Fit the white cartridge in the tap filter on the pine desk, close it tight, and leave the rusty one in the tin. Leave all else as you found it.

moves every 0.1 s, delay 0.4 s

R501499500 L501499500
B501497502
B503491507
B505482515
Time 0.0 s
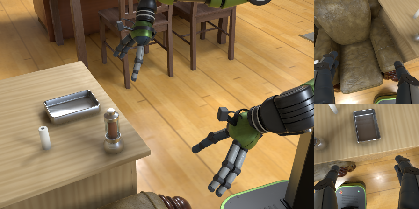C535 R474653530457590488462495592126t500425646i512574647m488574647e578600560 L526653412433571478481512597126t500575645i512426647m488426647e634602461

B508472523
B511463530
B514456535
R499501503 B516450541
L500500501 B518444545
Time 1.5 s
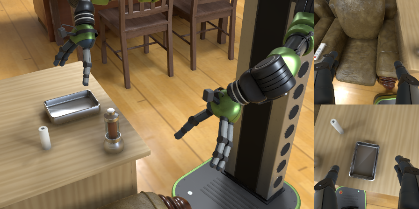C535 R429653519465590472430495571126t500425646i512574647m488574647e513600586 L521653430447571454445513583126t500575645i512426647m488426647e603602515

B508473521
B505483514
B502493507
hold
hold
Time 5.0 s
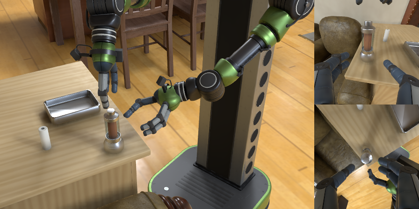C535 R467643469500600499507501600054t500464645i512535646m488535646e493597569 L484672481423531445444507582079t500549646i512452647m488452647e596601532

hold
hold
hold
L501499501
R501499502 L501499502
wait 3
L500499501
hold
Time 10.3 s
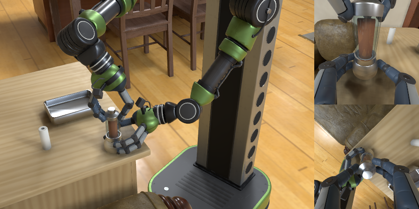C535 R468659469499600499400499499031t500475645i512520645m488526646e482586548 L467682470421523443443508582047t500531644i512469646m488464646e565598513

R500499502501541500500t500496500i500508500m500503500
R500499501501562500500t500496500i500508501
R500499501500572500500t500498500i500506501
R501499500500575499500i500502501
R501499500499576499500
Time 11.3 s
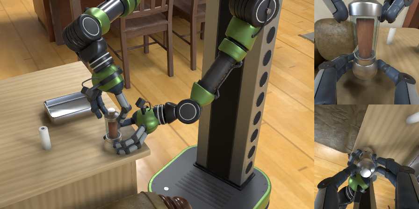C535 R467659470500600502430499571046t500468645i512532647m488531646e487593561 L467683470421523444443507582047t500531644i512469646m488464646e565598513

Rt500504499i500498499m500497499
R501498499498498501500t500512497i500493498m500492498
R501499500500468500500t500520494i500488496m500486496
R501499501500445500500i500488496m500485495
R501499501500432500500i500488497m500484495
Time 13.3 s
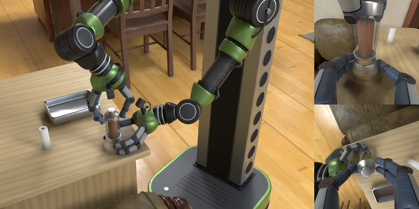C535 R467659469499600500401499490044t500468645i512529646m488530647e482584546 L467683470421523443443507582047t500531644i512469646m488464646e565598513

R502498500499577499500m500499500
R501498500498575500500t500505500i500496500m500495500
R501498499498573500500
R500498498497561501500t500506500m500495500
R501498498497541501500t500499500i500496501m500496500
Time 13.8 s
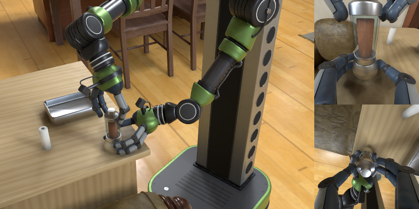C535 R467659470500600502439498579046t500468646i512531646m488531647e488594563 L467683470421523444443507582047t500531644i512469646m488464646e565598513

Rt500502499i500500501m500499500
R501499500t500509497i500495499m500493498
Rt500517495i500490497m500488497
Rt500518494i500487496m500485496
Rt500512497i500492498m500488497
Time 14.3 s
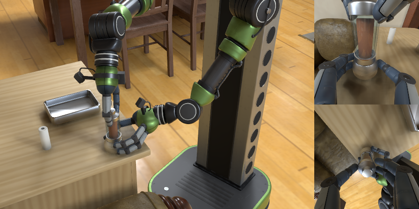C535 R467658469500600500509500600038t500471646i512526647m488527647e494597570 L467683470421523444443507582047t500531644i512469646m488464646e565598513

R501499501500490500500i500492498m500487497
R501499501501471500500t500511497
R501500501501451500500t500510497i500493498m500488497
R501500501500436500500
R502499501499428500500t500511497
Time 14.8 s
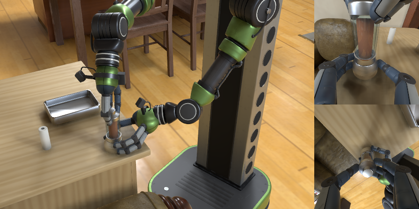C535 R467658469500600500509500600033t500476644i512524646m488526647e494597570 L467683470421523444443507582047t500531644i512469646m488464646e565598513

R502499501499425499500t500513496i500492498m500487496
R502499501499423499500t500515496i500491498m500486496
R502499501500423499500
R502499502500423499500t500510498i500494499m500491498
R502499503501423499500t500502500i500499500m500498500
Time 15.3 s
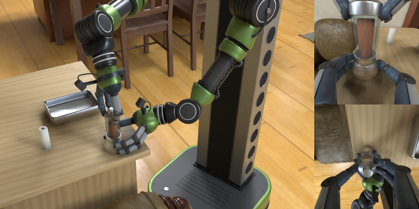C535 R467658469499600501435499576032t500475644i512524646m488525647e488594563 L467683470421523443443507582047t500531644i512469646m488464646e565598513

R501499503501430499500t500499500i500501500m500501500
R501499503502450499500t500498500i500503500m500503500
R501499503502479499500t500497500i500504500m500504500
R501499502501516499500t500497500i500505500m500505500
R501499501501546500500t500497500
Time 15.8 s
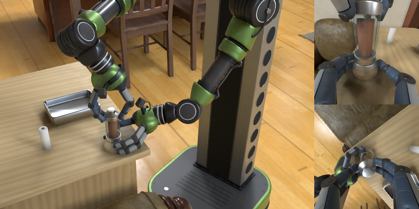C535 R468658469499600498401499484034t500474645i512524646m488526647e482584546 L467683470421523443443507582047t500531644i512469646m488464646e565598513

R500499501500565500500i500503500
R501499501500573499500t500498500i500502500
R501499501499576499500i500502500
R501499500499576499500
R501498500499577499500
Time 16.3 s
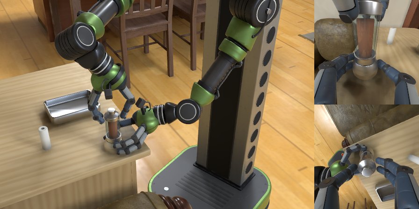C535 R468659469499600500400499501044t500469645i512529646m488531647e482585548 L467683470421523443443507582047t500531644i512469646m488464646e565598513

R501498500498576499500t500504501i500495500m500495500
R501498499498574500500i500495500
R501498499498568501500t500504500i500495500m500495500
R501498498497549501500t500501500i500499500m500498500 Lt500467488
R501498498497525501500t500504498i500498499m500497499
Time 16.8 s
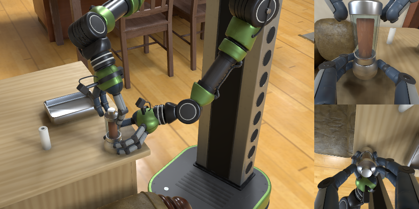C535 R467659469500600502449498586045t500469645i512530646m488531647e489595564 L467683470421523444443507582047t500531644i512469646m488464646e565598513

R501499499498491500500t500511497i500493498m500492498
R501499501500463500500t500516495i500488497m500487497
R501499501500442500500t500515495i500488497m500487496
R501499501499431500500i500488497
R502499500499426500500t500515496
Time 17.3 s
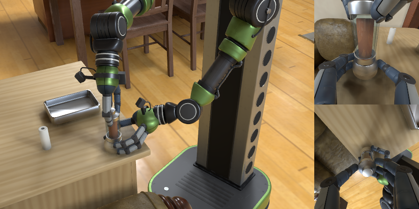C535 R468658469500600500504500600035t500474645i512526646m488526646e494597569 L467683470421523444443507582047t500531644i512469646m488464646e565598513

R502499500499424499500m500488497
R502499501499423499500
R501499501500423499500t500513497i500491498m500490498
R501499502500422499500t500505499i500496499m500496499
R501499502501424499500t500499500i500501500m500501500
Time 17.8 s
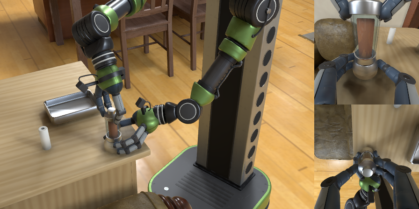C535 R468658469499600501426499568032t500475644i512524646m488525646e488593561 L467683470421523443443507582047t500531644i512469646m488464646e565598513

R501499503501441498500t500498500i500502500m500502500
R501499502501466498500t500497500i500503500m500503500
R501499502501502499500t500497500i500504500m500504500
R501498501501535500500
R501498501501559500500t500498500i500503500
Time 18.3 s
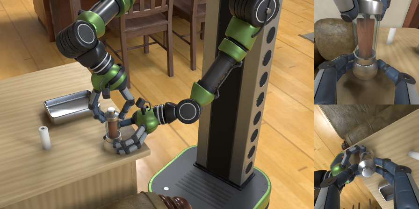C535 R468658469499600499403499474036t500473645i512525646m488526646e482582544 L467683470421523443443507582047t500531645i512469646m488464646e565598513

R501499501500570500500t500498500i500503500m500502500
R501499501500575499500
R501498501499576499500
R501498501499577499500t500499500
R501498500499577499500t500501501i500498501m500498500
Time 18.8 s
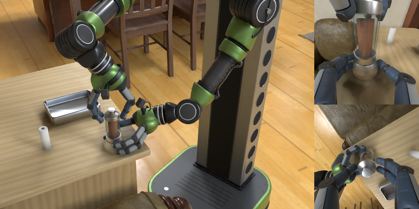C535 R468658469499600500401499513044t500469645i512530646m488530646e483587550 L467683470421523443443507582047t500531645i512469646m488464646e565598513

R501498500498575500500t500504501i500496501m500495500
R500498499498572500500 Lm500530491
R501498498497557501500t500505500i500495500m500495500
R501498498497536501500t500501500i500499500m500499500
R501499499498505501500t500505499i500496499m500498500
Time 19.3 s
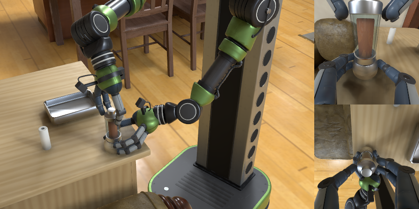C535 R467658469500600502461498592043t500469645i512530647m488529646e490595565 L467683470421523444443507582047t500531645i512469646m488464646e565598513

R501500501499473501500t500510497i500493498m500493498
R501500501500449501500t500508497i500494498m500494498
R501499501500435500500t500508497i500493498m500493498
R501499500499428500500t500509497i500492498m500492498
R501499500499424499500t500511497i500492498m500492498
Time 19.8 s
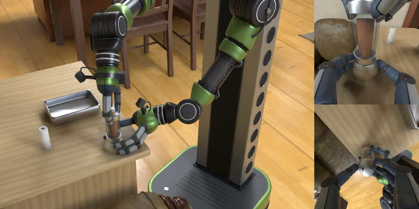C535 R468658469500600500499500600035t500474645i512526647m488526647e493597569 L467683470421523444443507582047t500531645i512469646m488464646e565598513

R502498500499423499500t500513496i500491497m500491497
R502498501500422498500t500514496i500490497m500490497
R502498501500422498500t500508498i500495499m500495499
R501498502500422499500t500501500i500499500m500499500
R501498502501433499500t500498500i500502500m500502500
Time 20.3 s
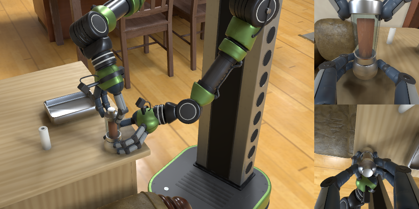C535 R468658469498600500419498558033t500475644i512524646m488525646e487592559 L467683470421523443443507582047t500531645i512469646m488464646e565598513

R502498503501455499500t500497500i500503500m500503500
Rt500497500i500504500m500504500
hold
Rt500498500i500504500m500502500
Rt500498500m500502500
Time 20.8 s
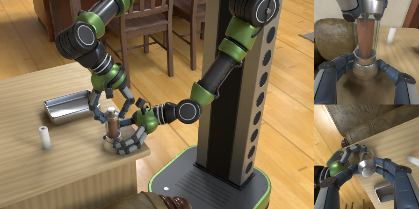C535 R468658469499600499405499468037t500472645i512526646m488527646e481582543 L467683470421523443443507582047t500531645i512469646m488464646e565598513

Rt500498501
R500499500500510500500t500498501m500502501
R500500500500532500500
R500500500500554500500
R500500501500568499500
R501498501500574499500
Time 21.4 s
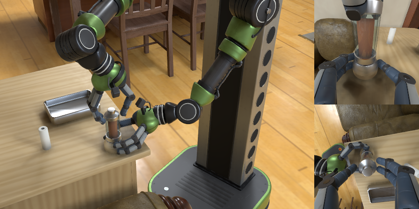C535 R468658470500600500408500461045t500469645i512531646m488530646e481581542 L467683470421523444443507582047t500531645i512469646m488464646e565598513

R501498501499576499500
R501498500499576499500
R501499500499576499500
R501499500498575500500t500505500i500496501m500495500
R501499500498574500500
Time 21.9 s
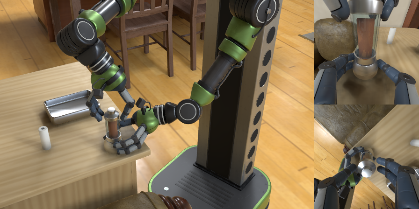C535 R467658469499600501406499535047t500468645i512531646m488532647e485590556 L467683470421523444443507582047t500531645i512469646m488464646e565598513

R501498499497565501500t500505500i500495500m500495500
R500497498497545501500t500502500i500498500m500498500
R501498498498518501500t500504499i500497499m500497499
R501499500499485500500t500511497i500492498m500491498
R502500501500458500500t500512497i500491498
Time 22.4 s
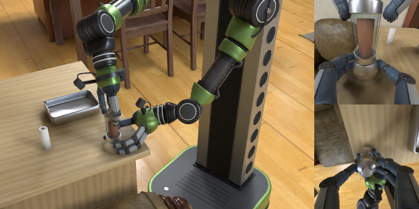C535 R467658469501600502481498598040t500471646i512528647m488528647e493597568 L467683470421523444443507582047t500531645i512469646m488464646e565598513

R501499501500439500500t500510497i500491498m500491498 Lt500468489
R501499501499430500500t500511497i500491498m500490498
R501499501499425500500t500512496i500490497m500489497
R502499501499424499500t500514496i500489497m500488497
R501499501499423499500t500515496i500488497
